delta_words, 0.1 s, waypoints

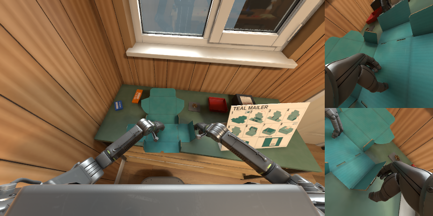R 218 666 289, -7 99 -11, -12 10 99, 47, tips 13 9 105, 17 69 105, 3 69 106, -11 69 102, -23 71 92. L -22 704 316, -4 100 -4, -69 -5 -72, 39, tips 13 -13 105, 18 -65 105, 4 -65 105, -10 -66 102, -23 -67 92. Base. Head 0 54. Camera 720, 0 81 59, 100 0 0

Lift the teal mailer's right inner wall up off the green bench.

R left 19 down 28 away 1 tipaway 0 open 1t500500500i502500501m500500499r500500500l500500500 L left 2 down 12 near 2 tipnear 1 tipleft 1 open 5t500500500i502492502m498498502l500500500 B500500500 E500500
